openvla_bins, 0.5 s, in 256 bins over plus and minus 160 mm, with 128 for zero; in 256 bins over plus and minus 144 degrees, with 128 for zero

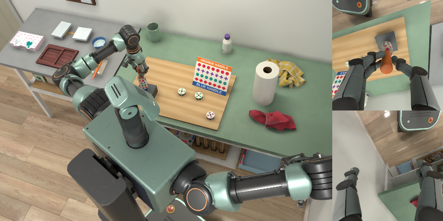R 447 309 1375, 12 55 83, -72 -53 45, 126, tips 0 -75 146, 12 74 147, -12 74 147. L -126 -186 1714, 12 55 83, -76 -48 43, 12, tips 0 15 145, 12 -14 146, -12 -15 146. Base. Camera 1516, -12 -55 -83

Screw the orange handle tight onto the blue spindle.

128 128 128 128 128 128 255 128 128 128 128 128 128 128 128 128 130 127 128 135 157 172 0 128 128 128 128 128 128 128 128 128 128 128 128
